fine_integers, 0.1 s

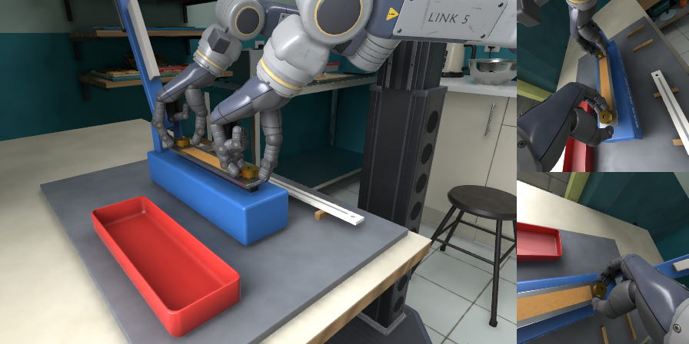R 502 -99 113, -1 0 -100, 78 -62 -1, 30, tips 15 24 124, 24 69 126, 6 69 125, -10 40 63, -21 40 57. L 501 102 112, -1 0 -100, -30 95 0, 29, tips 14 -24 124, 24 -69 125, 6 -69 126, -10 -42 59, -22 -40 54. Base. Camera 773 451 286, -59 -72 -38, -77 64 -1
50210,-9930,11279,-28255,-13610,130,3038,1537,2391,12407,2366,6914,12551,587,6943,12546,-993,4035,6288,-2146,3966,5715,50128,10210,11205,4713,-31009,-66,2933,1442,-2436,12433,2353,-6854,12524,570,-6884,12552,-1027,-4184,5880,-2177,-4043,5372,0,0,0

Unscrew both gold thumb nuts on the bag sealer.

50246,-9922,11320,-30583,-6903,129,3093,1542,2393,12406,2364,6922,12550,663,6940,12545,-993,4035,6488,-2135,3957,5836,50174,10092,11344,-2390,-31353,83,2926,1450,-2448,12435,2350,-6819,12522,646,-6948,12551,-1031,-4016,6347,-2177,-4043,5672,-3,4,1
